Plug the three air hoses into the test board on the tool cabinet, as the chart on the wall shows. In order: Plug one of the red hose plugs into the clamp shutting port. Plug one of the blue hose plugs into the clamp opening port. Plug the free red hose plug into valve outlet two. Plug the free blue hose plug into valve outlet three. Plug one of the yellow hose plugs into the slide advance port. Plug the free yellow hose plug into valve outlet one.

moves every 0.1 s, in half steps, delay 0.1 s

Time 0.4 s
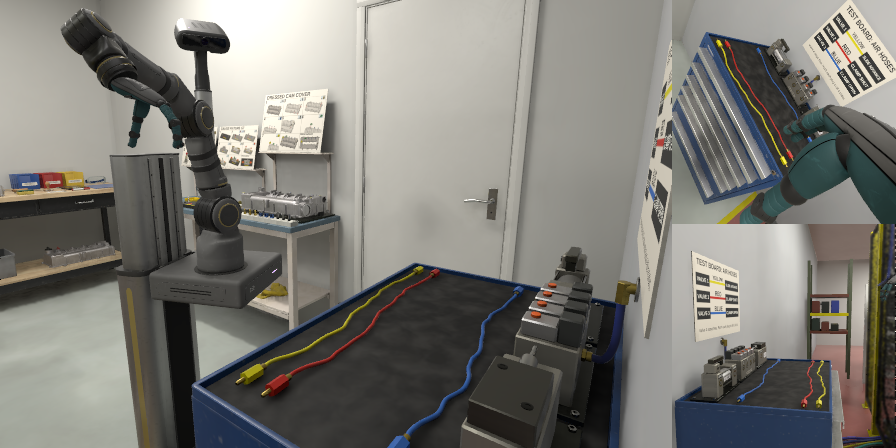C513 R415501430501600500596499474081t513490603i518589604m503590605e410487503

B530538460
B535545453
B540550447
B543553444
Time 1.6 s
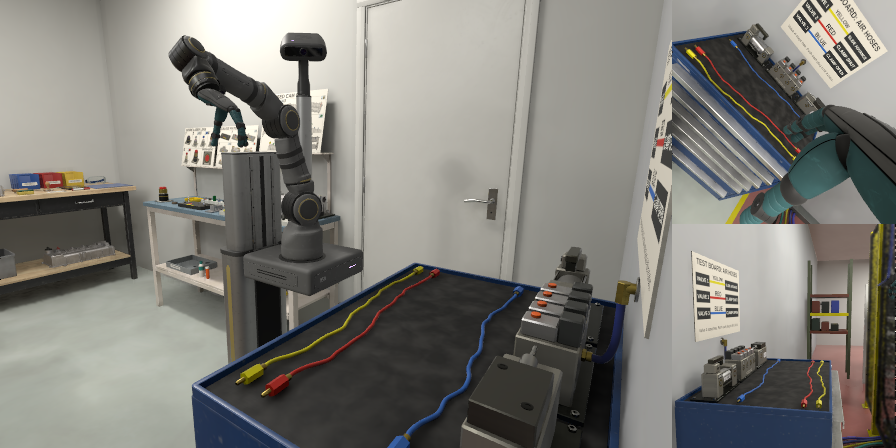C513 R440501463500600500580500440081t513490603i518589604m503590605e460487533

R496500497
hold
hold
hold
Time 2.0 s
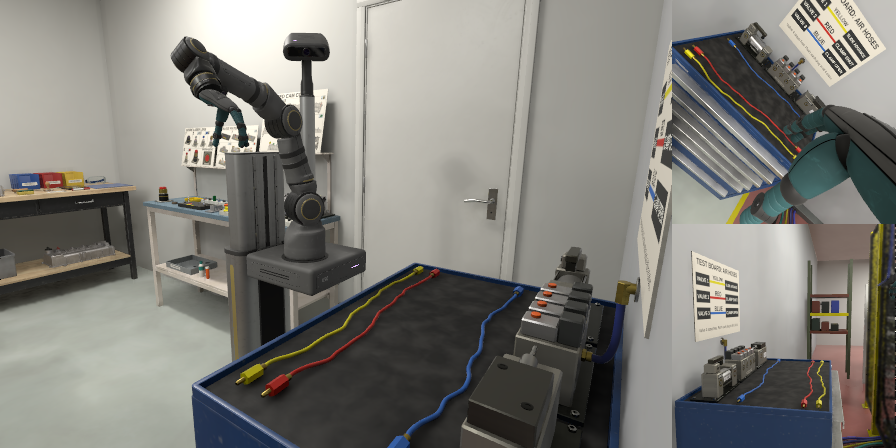C513 R439501464500600500579500439081t513490603i518589604m503590605e461486533

hold
hold
R526512498502500499500t500504501i500496501m500496500
R554528500t500510501i500490501m500490500
R590546502504500500500t500511501i500487501m500488500
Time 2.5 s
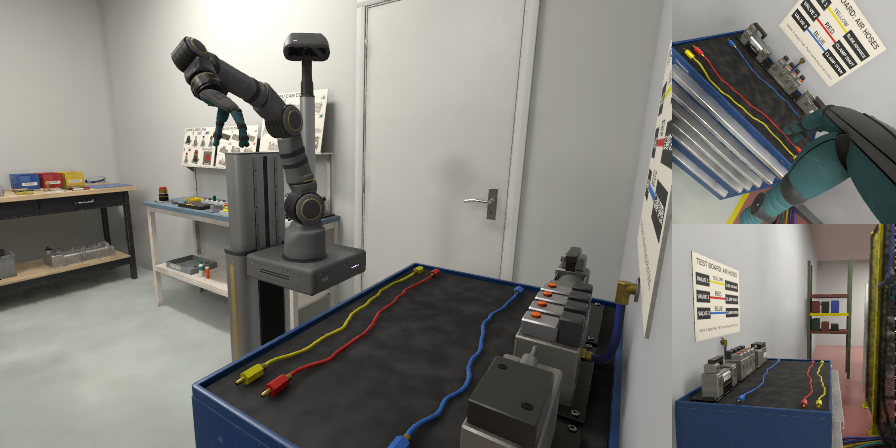C513 R441502464501600500579500439081t513492604i518586605m503587605e464486534

R616558505506500499500t500512500i500489500m500488500
R636566504508500498500t500511500i500489500m500488500
R648570505507498496500t500511500i500489500m500488500
R652572505507498496500t500512500i500489500m500488500
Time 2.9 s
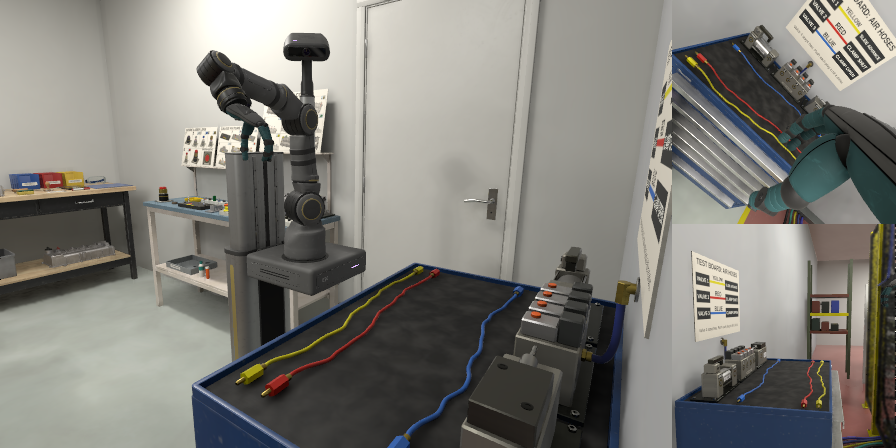C513 R459511464501600503579501439051t513507605i518570606m503571605e477484541

R655572505507498496500t500503500i500499500m500499500e573510544
R655572505508500498500t501515497i500491498m500495498e564512539
R655572505508500498500t500502500i500496500m500496500e555514535
R654570504508500498500t500503500e543512532
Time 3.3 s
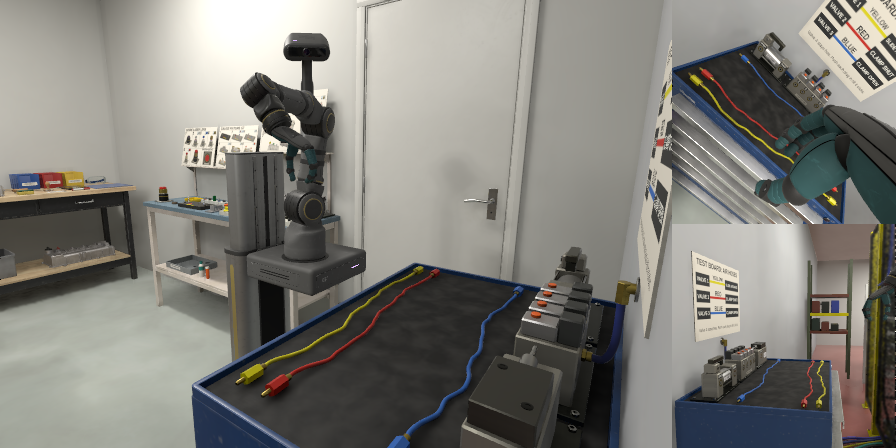C513 R485523465503600508580503440030t513519604i518561605m503563604e488486548

R654570504507498496500t500505499i500496499m500499500e530510525
R654570504507500496500t501520494i500487496m500494498e521508516
R654572504507500496500t500499500i500501500m500499500e513504507
R654574504507500496500e504500494
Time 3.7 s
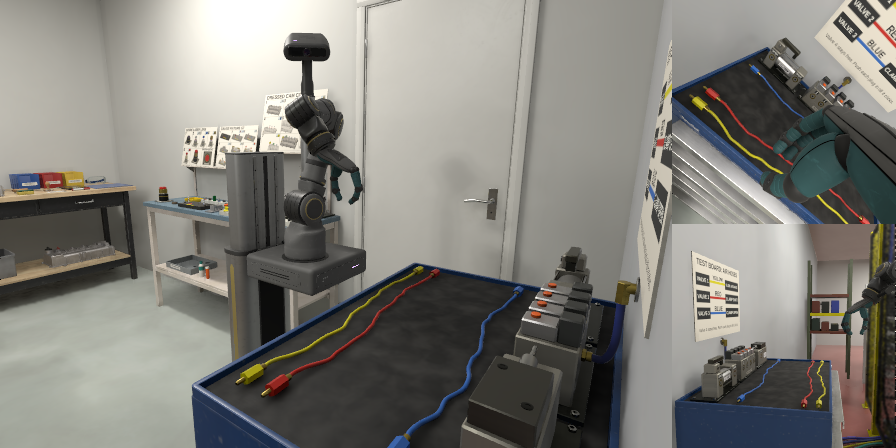C513 R510535466504599512580504440013t513530601i518552603m503558604e493488551

R652574505507498496500t499489503e493496477
R647576503507498496500e482492460
R642574503e490494449
R631574504504500496500e525506456
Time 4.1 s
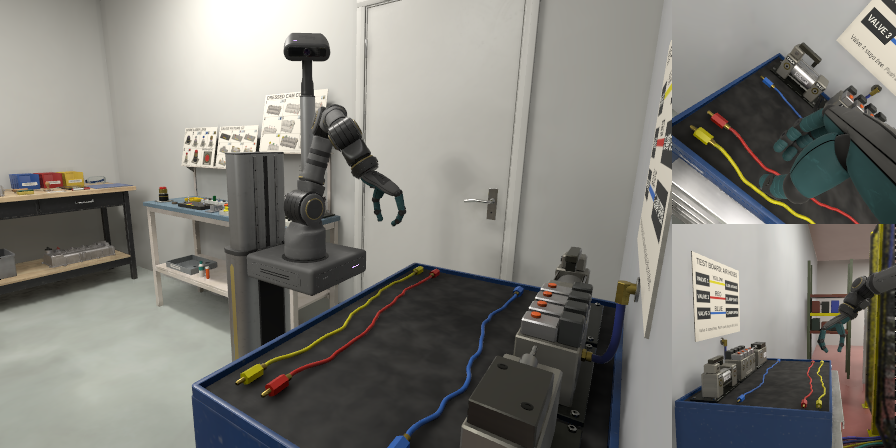C513 R534548467504598517581507441028t512519604i518560605m503560605e491487546

R620574503504500496500e562520467
R594576500504500496500
R568574497504500496500
R538556496
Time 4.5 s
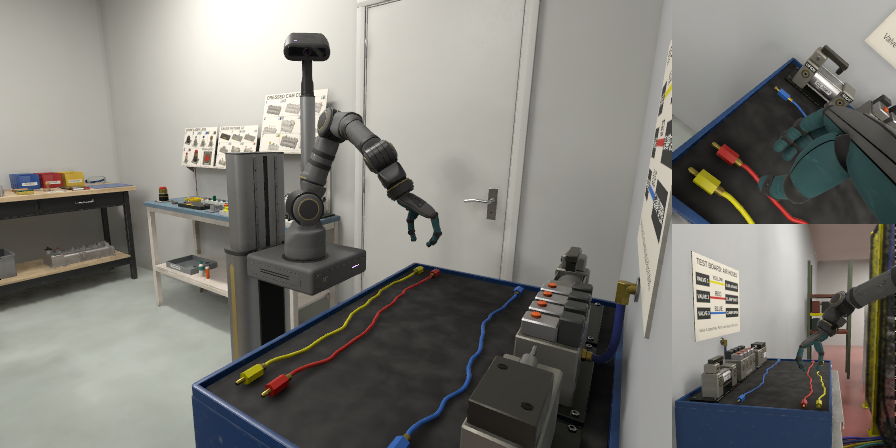C513 R552560468505598520581508442029t512519605i518560605m503560605e502490541

hold
hold
hold
hold
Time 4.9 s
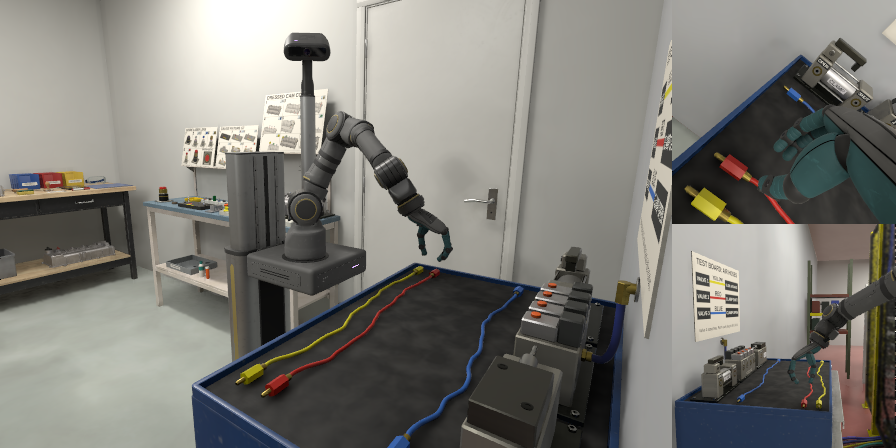C513 R556566468507598521581507442029t512519605i518560605m503560605e504492540

hold
hold
R501498497
hold
R501498497
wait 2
R503518505
R504536513
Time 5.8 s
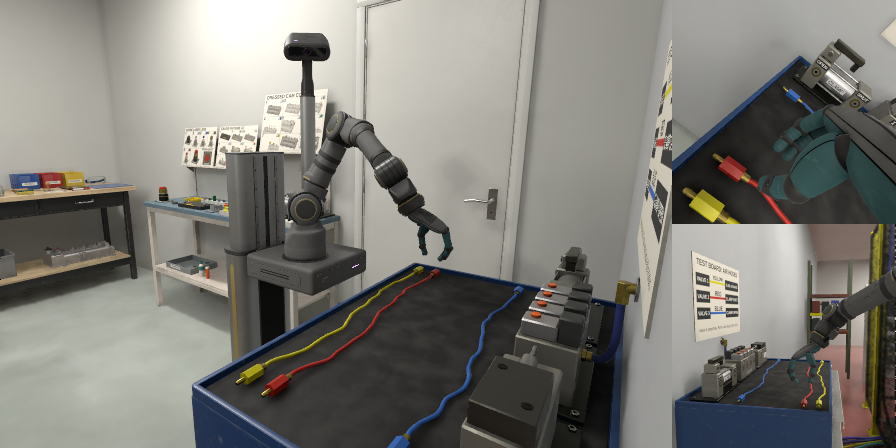C513 R556565468507598521581507441029t512519605i518560605m503560605e504492540

R507556519
R508564521
R506560517
R506550513
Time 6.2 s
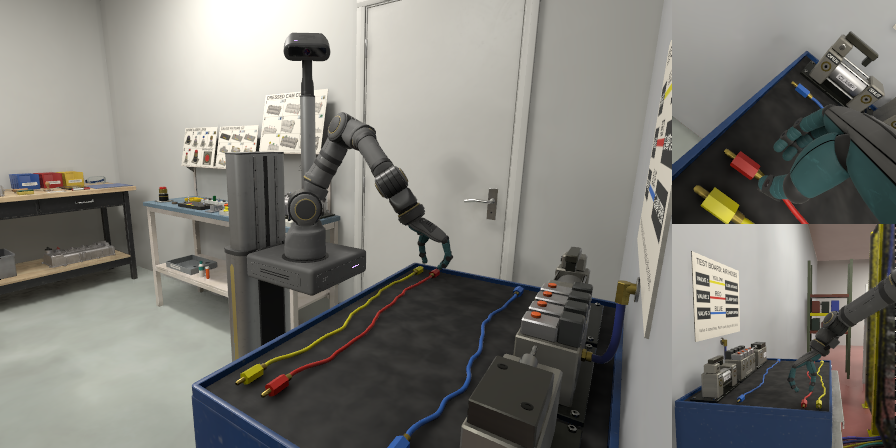C513 R557574471507598521581507441029t512519605i518560605m503560605e507493540

R504530507
R501516502
hold
hold
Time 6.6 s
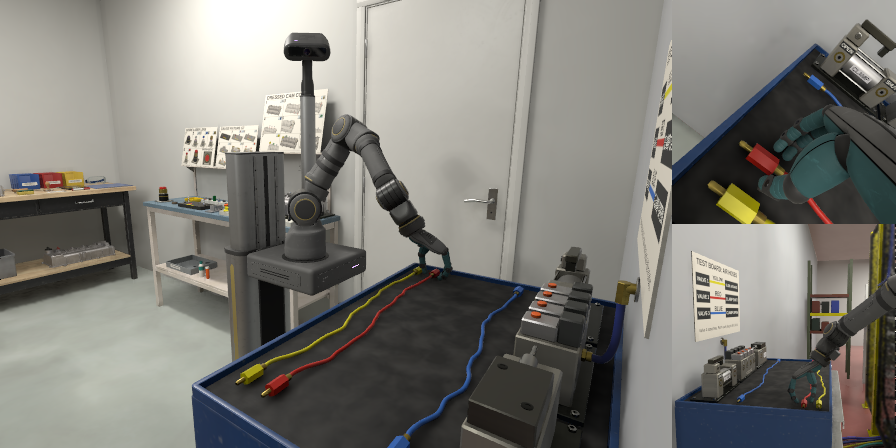C513 R558579472507598521581507441028t512519605i518560605m503560605e508494539

hold
R498502501t500506500i500496500m500496500
R498504501500502500500
Rt500506500i500495500m500496500
R500504500t500505500i500495500m500496501
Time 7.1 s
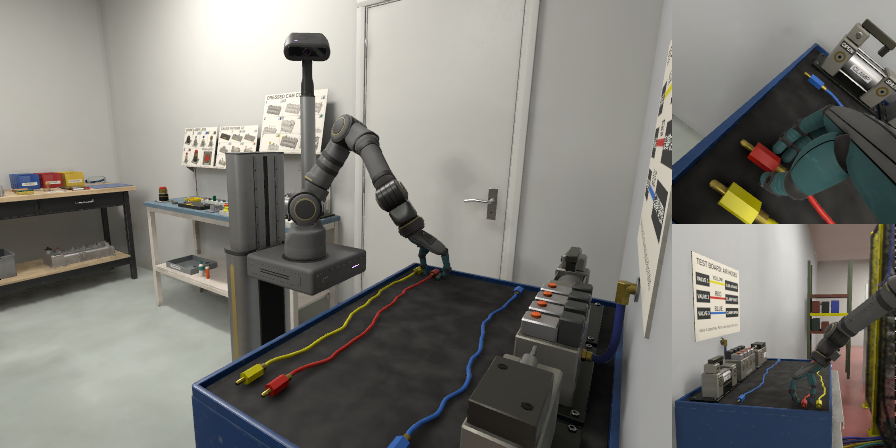C513 R558579472507598520580507441019t513524605i518556605m504556605e508494540

R500506500t500504500i500495500
Rt500505500i500495500m500496501
Rt500500499i500499500m500496500
Rm500496501
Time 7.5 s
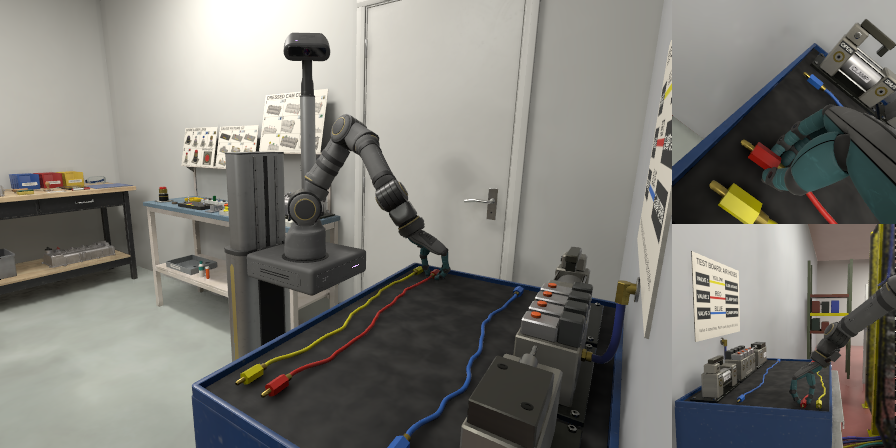C513 R558579472507598520580506441012t513527605i518552606m504551605e508494540

Rm500496501
Rm500496501
R498506501t500503500i500497499m500501500
Rt501507499i500495499m500501500
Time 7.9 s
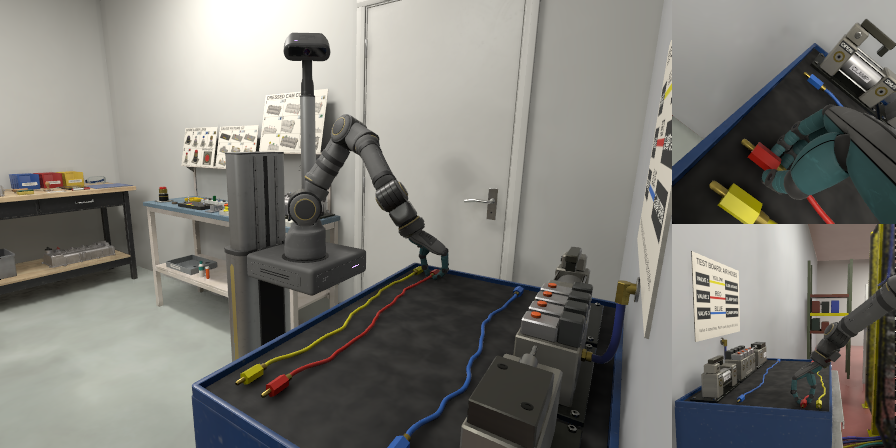C513 R558579472507598520580506441012t513525604i518552605m504548605e508494540

Rt501510498i500494499
R499490498t501513496i499492498m500498500
R499470498i499492497m500498499
R499442498t501513496i499490497m500496499
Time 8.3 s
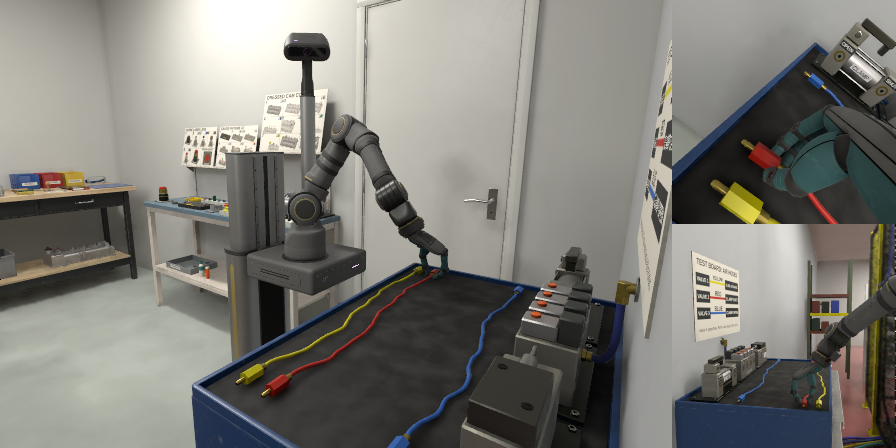C513 R558578472507598520580507441010t512528604i517551606m504549605e507494540

R499418498t501509498i500492498m500497499
R500412500i500493498
R500420500
R500444500
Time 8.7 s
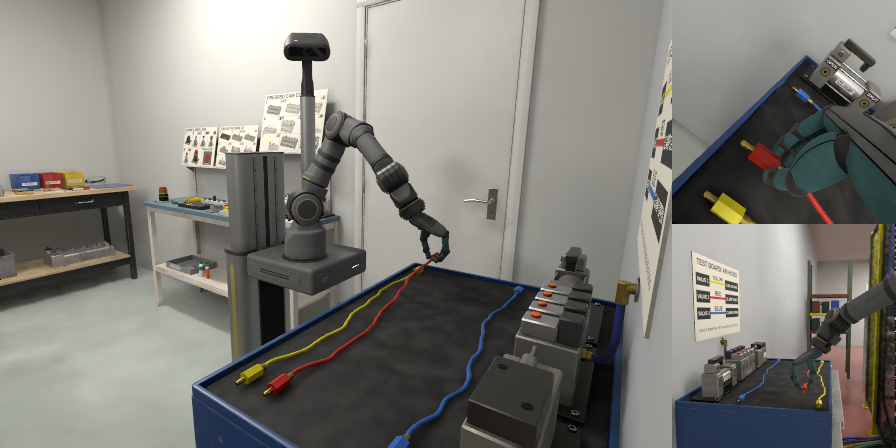C513 R558565473507598520580507441010t512527605i518550606m504549605e502491543

R499468498e483494502
hold
hold
hold
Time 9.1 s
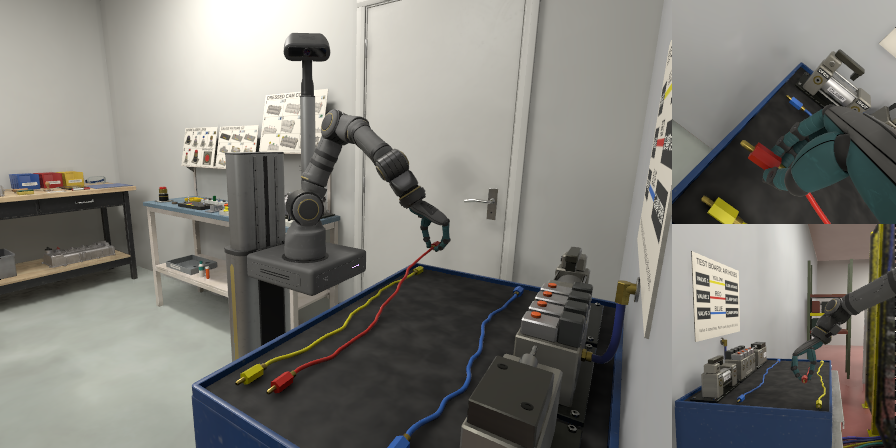C513 R557561472507598521580507441010t512527605i518550606m504549605e500490543

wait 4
R502502499
hold
hold
hold
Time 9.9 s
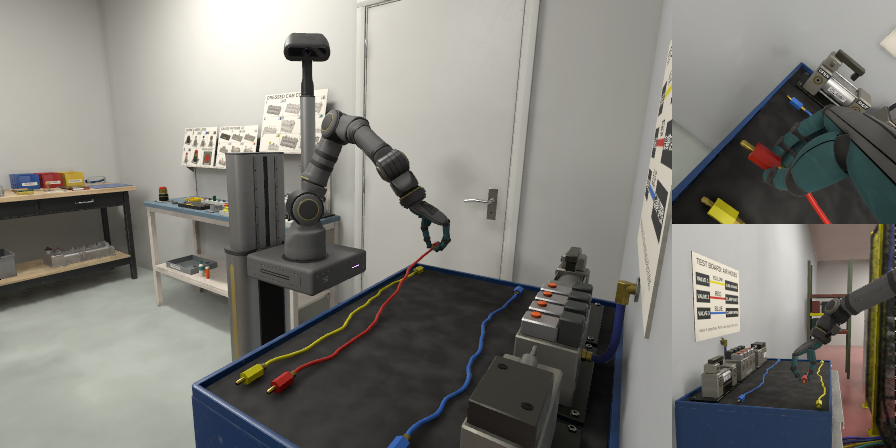C513 R558562473507598521580507441010t512527605i518550606m504549605e500490543

hold
B507501500
B520501500
B536502500
B548503501
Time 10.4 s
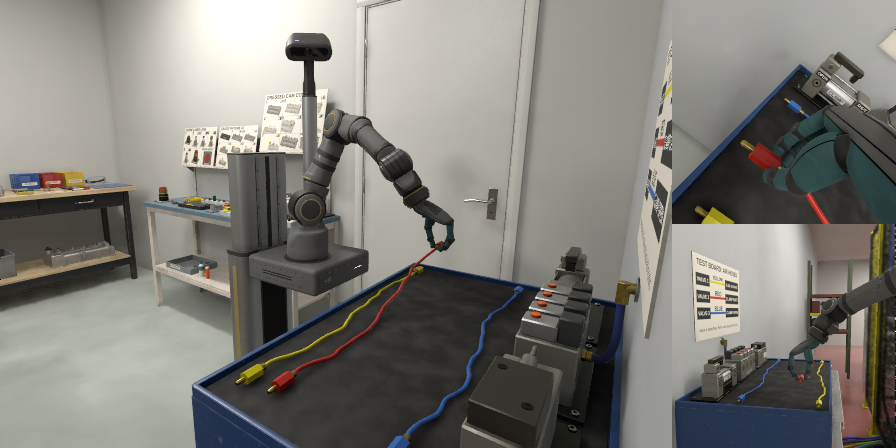C513 R563561469507598520580506441010t512527605i518550606m504549605e507490539

B556504501
Rt503510497 B558504501
B555503501
B545503501
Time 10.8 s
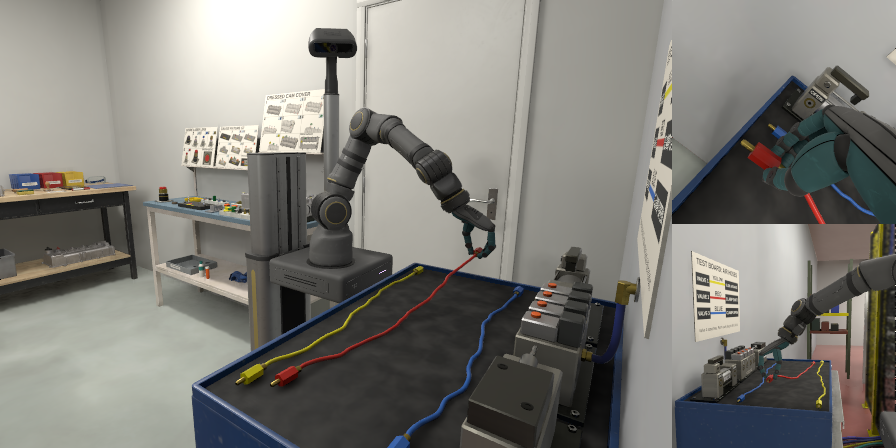C513 R583562456507598521580507441010t513527605i518551606m504548605e525490527

B530502500
R495496503 B514501500
hold
hold
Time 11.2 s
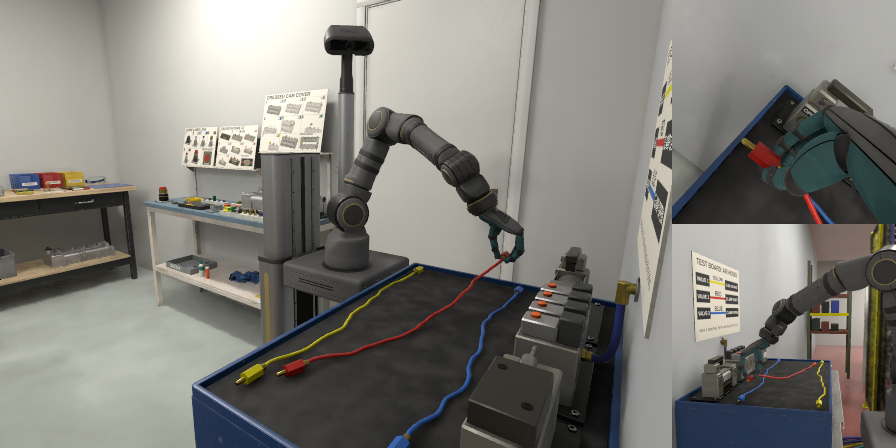C513 R590562452507598521581507441010t513527604i518551606m504548605e532490522

hold
hold
R489502487499520498500t501509497
R478502478497540499500
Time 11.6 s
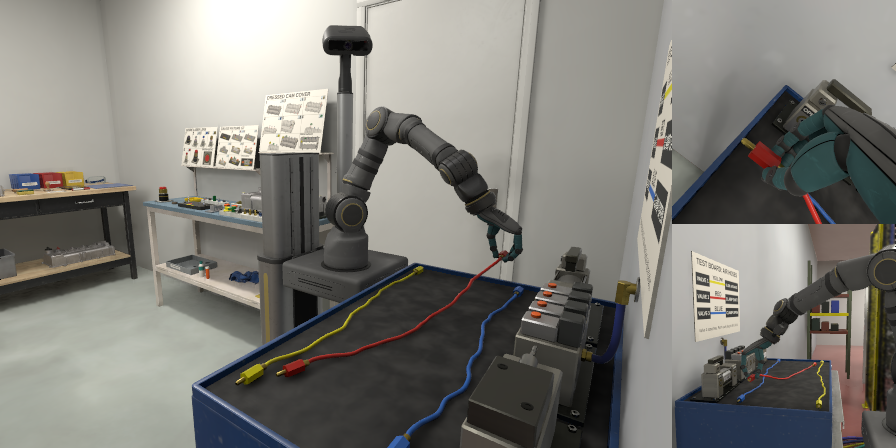C513 R589562451507598520579507440010t513527604i518551606m504548605e532490523

R469504469496558497500
R464506464496564497500
R463506462496566497500
R463506462496566500500
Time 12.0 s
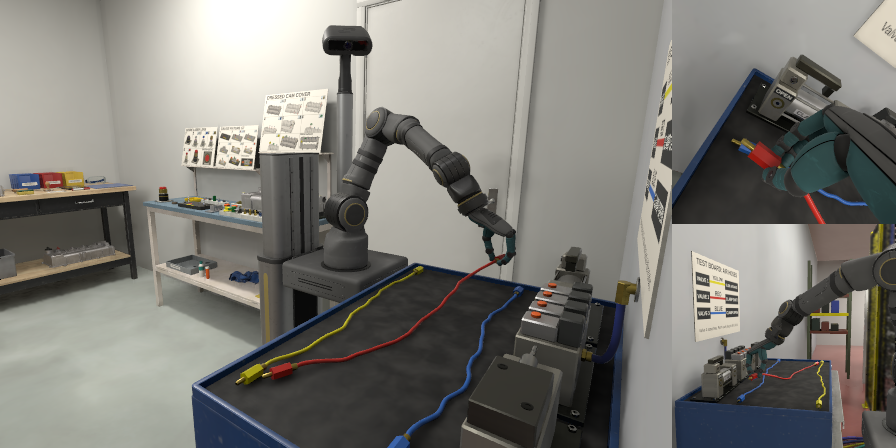C513 R584563446515598515555504417010t513527604i518551606m504548605e533491528

R466506463496566500500
R468506462496566500500
R469508460496566500500
R471508459494566501500e581572533
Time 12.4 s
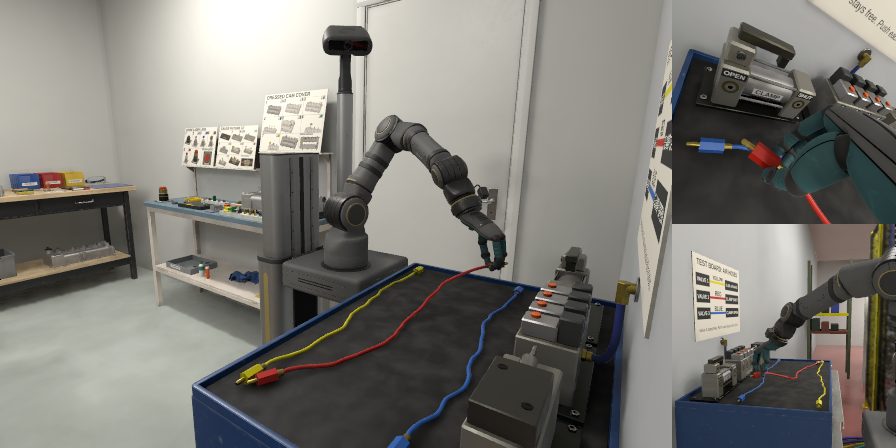C513 R579564440519598507521503402010t513527604i518551606m504548605e543497535

R471508459495566503500e584582525
R472510458495566503500e583590514
R477512458496568502500
R482512455496568502500
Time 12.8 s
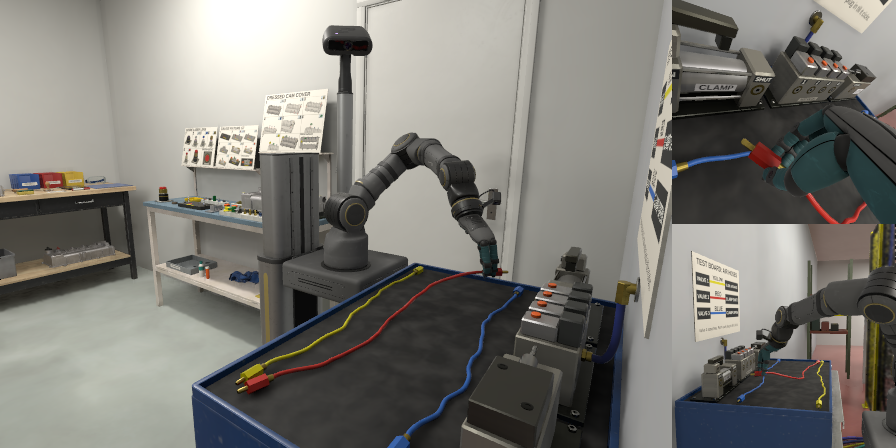C513 R574565433519598497484500401010t513527604i518551606m504548605e556511538

R488514454496568502500
R496514453495566503500t500510497i499492497
R507516456495560503500t500511497m500497499
R514516462496552502500t501513496i499491497e530554452
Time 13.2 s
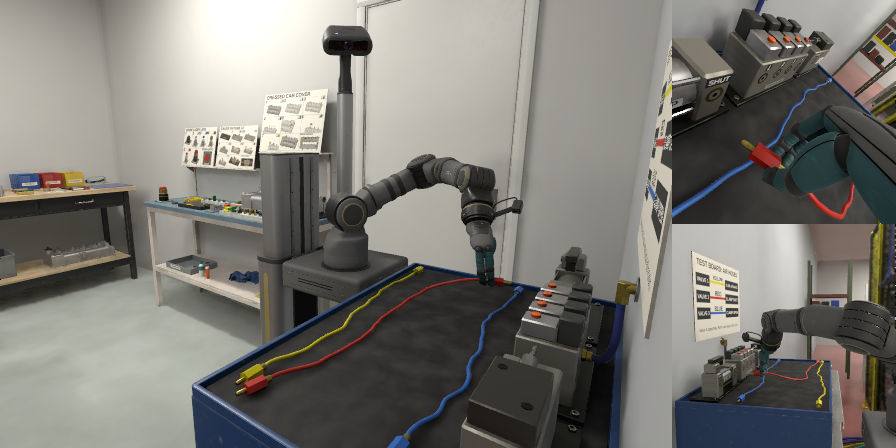C513 R573567426515598488449497414010t512527604i517550605m504549605e566525532

R513512473498536501500i500491497m500496498e515528463
R508506485498520501500
Rt503513496
Rt502509498i499494498m500497499
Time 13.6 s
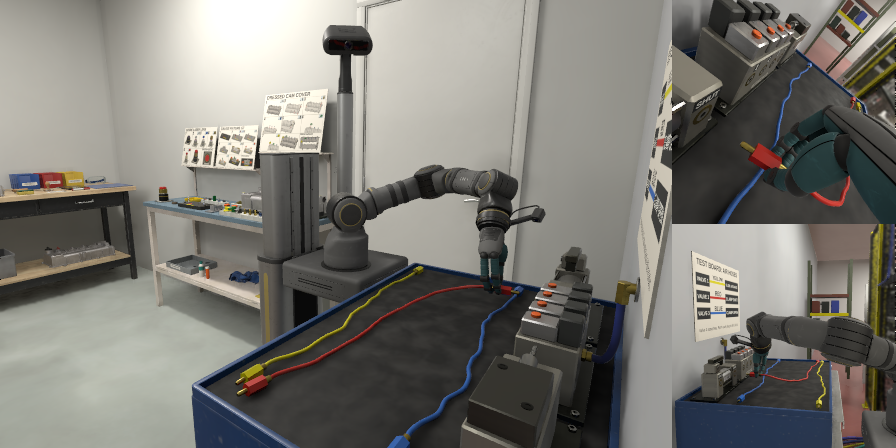C513 R575569422512598485436496423009t511527604i518550605m504549605e568529528

hold
hold
R514500488i500494498e497492486
R527500478501502497500e497490472
